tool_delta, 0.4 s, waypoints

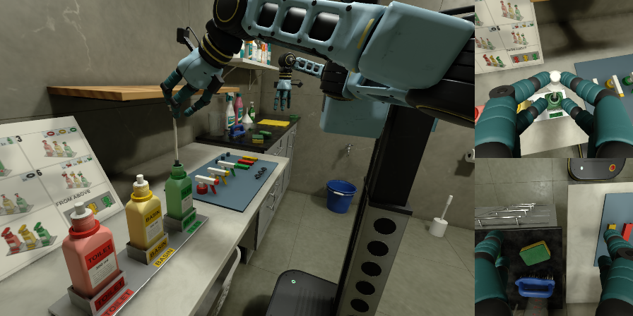R 238 121 1151, 0 100 0, -43 0 -90, 112, tips 19 -66 131, 19 66 131, -19 66 131, -19 -66 131. L -127 58 486, -59 71 38, 56 1 83, 8, tips 19 13 131, 19 -11 131, -19 -15 131, -19 17 131. Base. Camera 376, 1 34 94, 100 -4 0

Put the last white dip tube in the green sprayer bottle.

R500500500500500500500 L479500521500500500492t500495499i500509497m500500500r500499500
